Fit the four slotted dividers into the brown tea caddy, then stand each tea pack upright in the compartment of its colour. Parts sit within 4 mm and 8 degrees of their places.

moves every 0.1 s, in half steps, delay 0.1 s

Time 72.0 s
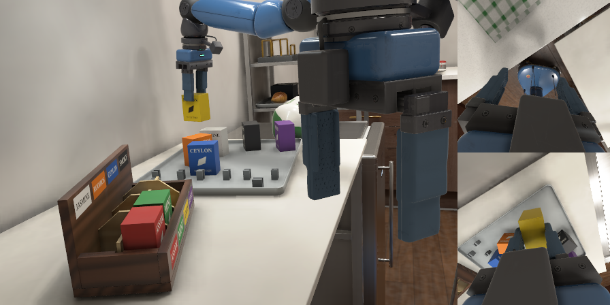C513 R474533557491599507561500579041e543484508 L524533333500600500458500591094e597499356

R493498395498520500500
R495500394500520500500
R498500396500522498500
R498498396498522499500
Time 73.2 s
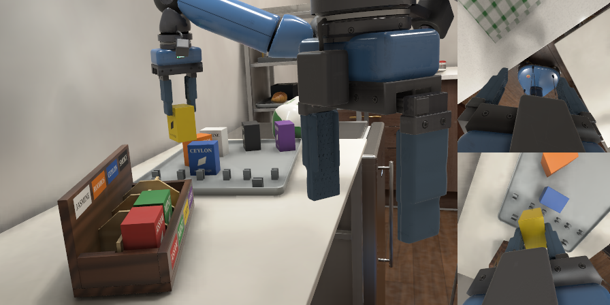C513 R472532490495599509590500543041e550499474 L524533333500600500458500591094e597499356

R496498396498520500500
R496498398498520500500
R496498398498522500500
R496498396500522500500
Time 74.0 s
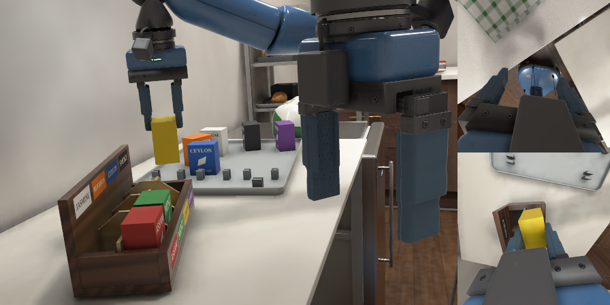C513 R470532441499599510599500510041e546496456 L524533333500600500458500591094e597499356

R497504410500518500500
R497512435498512500500
R497520464498508500500
R501514485
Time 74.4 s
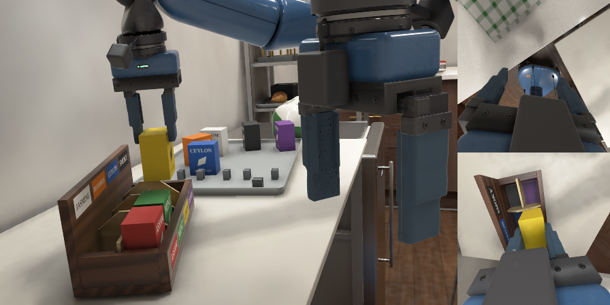C513 R469534425500599510600500499041e542492447 L524533332500600500458500591094e597499356

hold
hold
hold
R500514500
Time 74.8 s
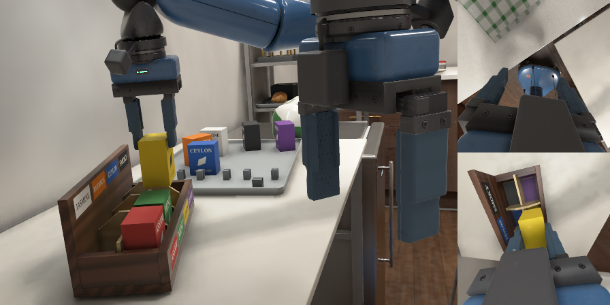C513 R469535423500600510600500497041e542492446 L524533333500600500458500591094e597499356

R500530500
R500538502
R500538502
R500538500
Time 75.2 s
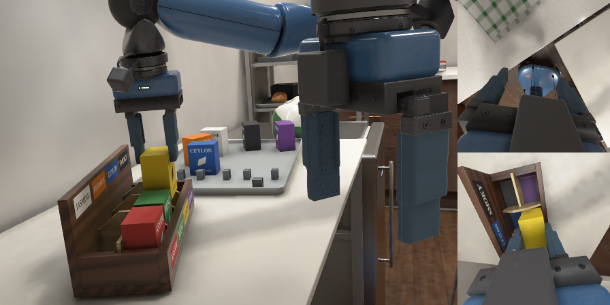C513 R469542423500600510600500497041e543493447 L524533332500600500458500591094e597499356

R500538500
R500536500
R502532500
R502524500500500500500
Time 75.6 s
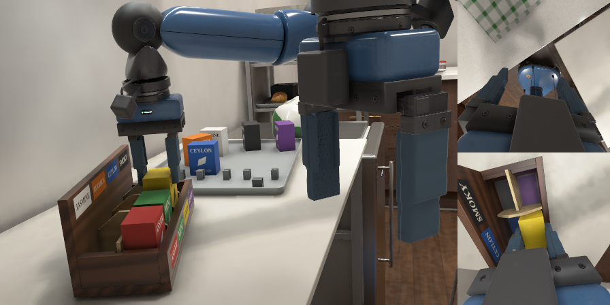C513 R469550423500600510600500497041e543493447 L524533333500600500458500591094e597499356

R500518500500500500509
hold
hold
hold
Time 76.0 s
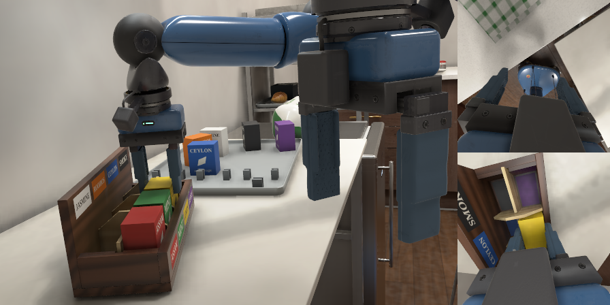C513 R469554423500599510600500497041e543493447 L524533333500600500458500591094e597499356

hold
hold
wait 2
R503478503
R507458511
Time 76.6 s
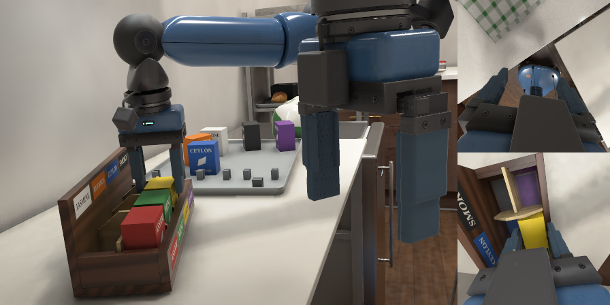C513 R469554423500600510600500497050e543493447 L524533333500600500458500591094e597499356

R519456537
R534464566500498498500
R543478584498498499500
R547492594498498500503
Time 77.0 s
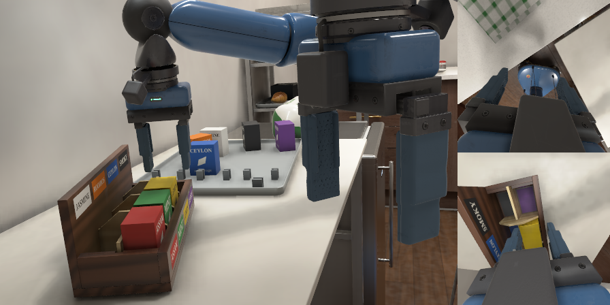C513 R473545431500600510600500498050e548497451 L524533332500600500458500591094e597499356

R550498597498498500500
R550500595498496499500
R547500594
R548500596
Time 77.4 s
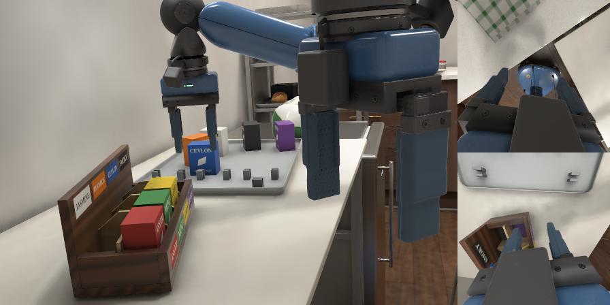C513 R484544452500600507600500500053e560505461 L524533333500600500458500591094e597499356

R548498596500498500500
R548498596498498500500
R547500594498498500500
R549500593500496500500
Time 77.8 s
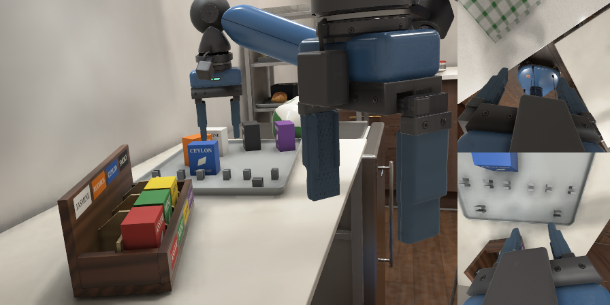C513 R493544470499600506600501501053e571508468 L524533332500600500458500591094e597499356

R547498594
R547498594500498500500
R548500596
R548500596500498500500
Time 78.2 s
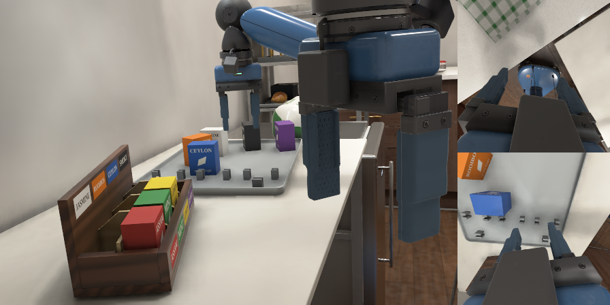C513 R505543494499600504600501504053e579510472 L524533333500600500458500591094e597499356

R547500594
R545498594500498498500
R546498596498496499500
R546498596500498498503
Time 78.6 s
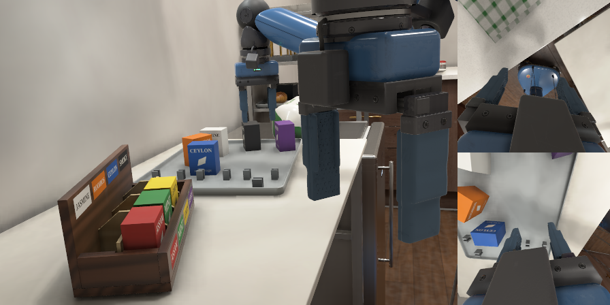C513 R515543515499600503600501505053e582510475 L524533333500600500458500591094e597499356

R548498596500498500500
R546500596500498500500
R545502592500498498500
R540504583498498499500
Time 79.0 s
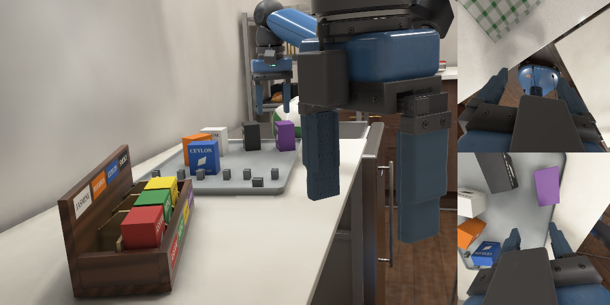C513 R526543536499600502600501507056e580509481 L524533333500600500458500591094e597499356

R529514561498498499500
R517520537
R508514515
hold
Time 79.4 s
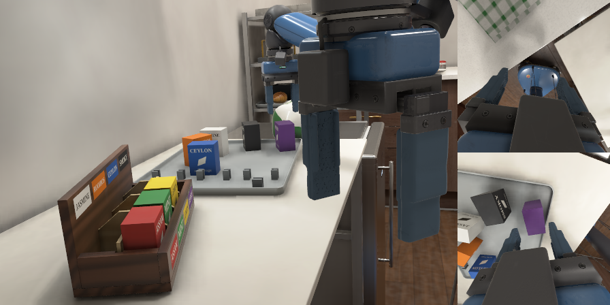C513 R533546550499600499600501508056e579508488 L524533333500600500458500591094e597499356

R500500498
hold
R500502500
R500512502
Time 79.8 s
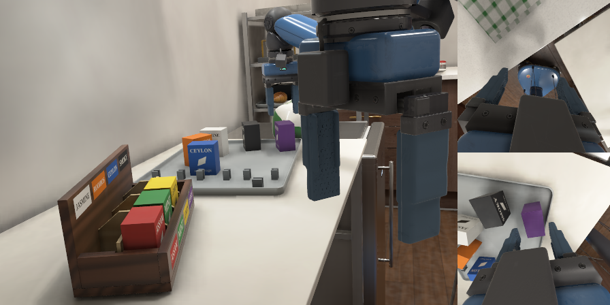C513 R533547550500600500600500508056e579508488 L524533332500600500458500591094e597499356

R500524500500502498500
R500530500
R500530500
R500526500
